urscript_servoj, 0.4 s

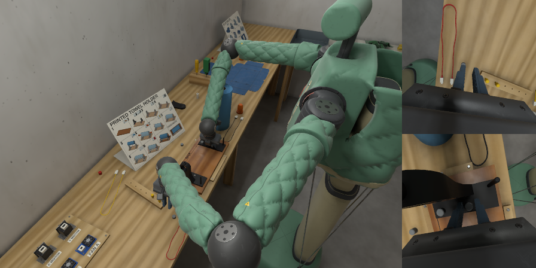R joints 84 13 -119 110 -103 85 10, 555 31 41, 0 -38 -93, -100 0 0, 27. L joints 98 82 -124 122 69 -74 -45, 554 532 121, 0 17 -99, 100 0 0, 17. Torso joints 849. Base. Camera 146 1041 1098, 32 -67 -67, -90 -43 -1
servoj([1.4741, 0.2348, -2.0769, 1.9138, -1.7941, 1.4922, 0.1804]) # right
rq_move(193) # right
servoj([1.7135, 1.4241, -2.1673, 2.1224, 1.1975, -1.2906, -0.7803]) # left
rq_move(215) # left
set_torso([0.849])
set_base([0.000, 0.000, 0.0000])

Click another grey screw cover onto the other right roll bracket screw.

servoj([1.4919, 0.2444, -2.0649, 1.9337, -1.7787, 1.5035, 0.1813]) # right
servoj([1.7137, 1.4247, -2.1672, 2.1232, 1.1970, -1.2908, -0.7800]) # left
set_base([0.000, 0.000, 0.0002])
